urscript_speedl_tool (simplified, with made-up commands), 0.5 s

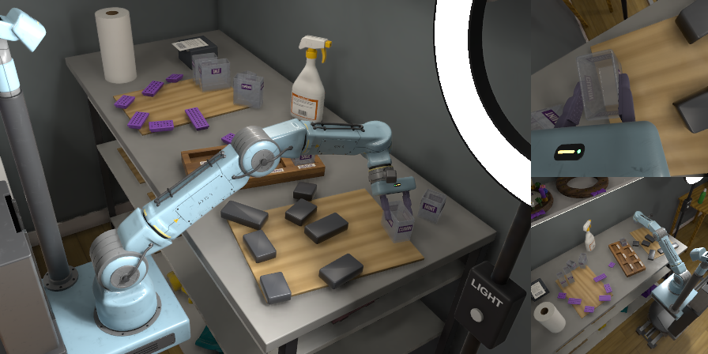R 337 854 1022, 19 69 -70, -97 0 -26, 46. Base. Camera 936, 2 59 81, 100 -3 0

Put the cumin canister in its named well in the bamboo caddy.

speedl(in_tool([0.042, 0.066, -0.177, 0.36, -0.19, -0.40]), a=5)
rq_move(105)
set_base([0.000, 0.000, 0.000])
